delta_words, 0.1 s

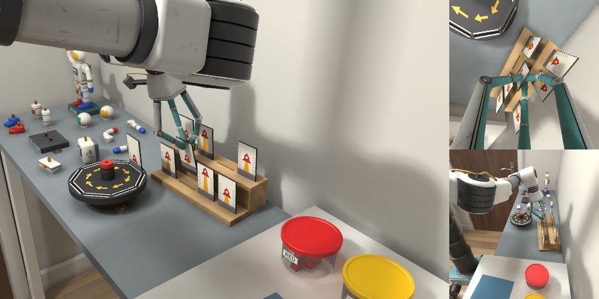R -75 451 920, 23 95 23, 66 -32 67, 0, tips 0 -8 199, 4 3 199, -3 3 199. Base. Camera 583, 2 45 89, 100 -4 0

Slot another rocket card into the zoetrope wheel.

R left 1 up 11 tipaway 0 open 17t500516494i481489491m519488490 B500500500
